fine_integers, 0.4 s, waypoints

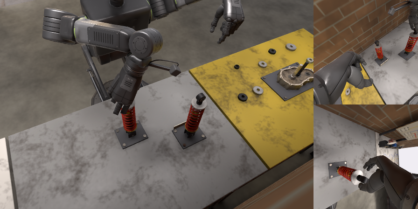R 573 -189 261, -43 -3 -90, 61 -75 -26, 50, tips 15 14 125, 24 80 126, 6 80 126, -10 40 66, -21 39 60. L 523 201 349, -7 -25 -97, -97 26 0, 33, tips 15 -14 125, 15 -79 125, 6 -44 74, -10 -40 66, -22 -39 59. Base. Camera 984 -326 831, -49 31 -81, 49 87 3
57266,-18901,26109,-27497,-10596,6391,5029,1462,1434,12467,2371,7950,12572,589,7975,12556,-991,4007,6565,-2114,3900,5973,52329,20076,34873,17788,-23189,2345,3265,1521,-1373,12454,1509,-7915,12519,619,-4362,7409,-988,-4027,6566,-2151,-3924,5918,0,0,0

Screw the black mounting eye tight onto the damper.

59166,-18488,26042,-26843,-11269,3852,5030,1468,1479,12468,2368,7905,12571,584,7921,12552,-999,4014,6554,-2157,3894,5994,52273,20074,34906,17788,-23195,2342,3275,1536,-1370,12450,1511,-7930,12520,620,-4369,7384,-993,-4031,6544,-2083,-3901,5923,14,-4,1
